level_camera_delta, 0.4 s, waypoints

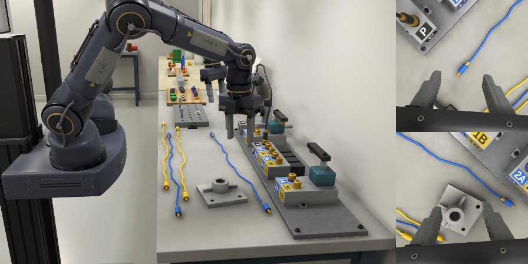R 120 352 973, 6 100 -1, 78 -5 -63, 55. L 75 348 1405, 14 99 -9, -69 3 -73, 56. Base. Camera 1364, 0 33 94, 100 0 0

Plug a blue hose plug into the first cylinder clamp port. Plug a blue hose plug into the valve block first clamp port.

R524519450473458514500 L495517493528529524500 B500500500
